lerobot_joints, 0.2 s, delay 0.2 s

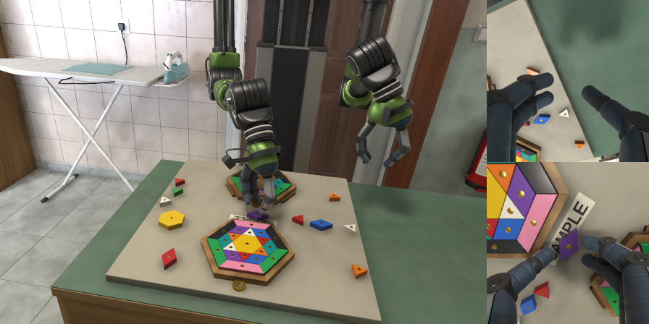R joints -20 8 98 10 -67 164, 543 -34 893, 0 0 -100, -82 -57 0, 29, tips 0 -24 146, 12 22 147, -12 22 147. L joints -9 -5 128 -40 -105 -123, 422 233 980, 0 0 -100, 44 90 0, 31, tips 0 24 146, 12 -24 147, -12 -23 147. Torso joints 684. Base. Camera 1164 6 1307, -89 -11 -45, -15 99 5
{"right_j1.pos": -19.9, "right_j2.pos": 7.9, "right_j3.pos": 97.9, "right_j4.pos": 10.5, "right_j5.pos": -66.8, "right_j6.pos": 164.1, "right_grip.pos": 23, "right_thumb_x.pos": 0.0, "right_thumb_y.pos": -23.5, "right_thumb_z.pos": 145.7, "right_index_x.pos": 11.5, "right_index_y.pos": 22.1, "right_index_z.pos": 146.8, "right_middle_x.pos": -11.5, "right_middle_y.pos": 22.1, "right_middle_z.pos": 146.8, "left_j1.pos": -9.4, "left_j2.pos": -4.9, "left_j3.pos": 127.8, "left_j4.pos": -39.6, "left_j5.pos": -105.2, "left_j6.pos": -123.5, "left_grip.pos": 24, "left_thumb_x.pos": 0.0, "left_thumb_y.pos": 24.2, "left_thumb_z.pos": 145.6, "left_index_x.pos": 11.5, "left_index_y.pos": -23.9, "left_index_z.pos": 146.9, "left_middle_x.pos": -11.5, "left_middle_y.pos": -23.0, "left_middle_z.pos": 146.6, "t1.pos": 684.1, "forward.pos": 0.0, "left.pos": 0.0, "turn_left.pos": 0.0}

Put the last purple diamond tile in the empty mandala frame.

{"right_j1.pos": -19.7, "right_j2.pos": 7.4, "right_j3.pos": 94.6, "right_j4.pos": 11.3, "right_j5.pos": -63.3, "right_j6.pos": 162.5, "right_grip.pos": 23, "right_thumb_x.pos": 0.0, "right_thumb_y.pos": -23.0, "right_thumb_z.pos": 145.8, "right_index_x.pos": 11.5, "right_index_y.pos": 21.4, "right_index_z.pos": 146.7, "right_middle_x.pos": -11.5, "right_middle_y.pos": 21.6, "right_middle_z.pos": 146.8, "left_j1.pos": -9.4, "left_j2.pos": -4.9, "left_j3.pos": 127.8, "left_j4.pos": -39.6, "left_j5.pos": -105.2, "left_j6.pos": -123.5, "left_grip.pos": 24, "left_thumb_x.pos": 0.0, "left_thumb_y.pos": 24.2, "left_thumb_z.pos": 145.5, "left_index_x.pos": 11.5, "left_index_y.pos": -23.9, "left_index_z.pos": 146.9, "left_middle_x.pos": -11.5, "left_middle_y.pos": -22.5, "left_middle_z.pos": 146.6, "t1.pos": 684.1, "forward.pos": 0.1, "left.pos": 0.1, "turn_left.pos": 0.0}
